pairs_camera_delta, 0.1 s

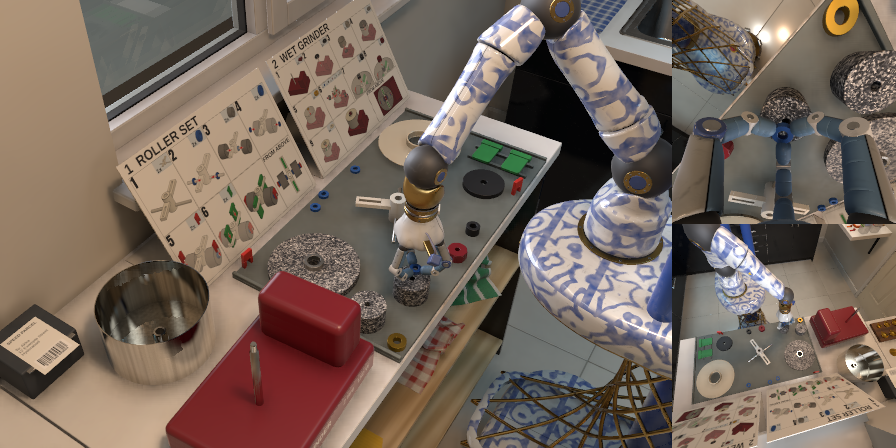R 151 90 1425, 0 74 67, -95 -21 22, 19, tips 0 -19 132, 15 8 133, -15 8 132. Base. Camera 1961, 1 -74 -67

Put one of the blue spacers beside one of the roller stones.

position x=-3 y=+6 z=+8 rotation rx=-0.5 ry=+0.0 rz=+0.0 grip=-15 thumb thumb_x=+0 thumb_y=+2 thumb_z=-1 index index_x=-3 index_y=-2 index_z=-2 middle middle_x=+4 middle_y=-3 middle_z=-2 | base forward=+0 left=+0 turn_left=+0.0
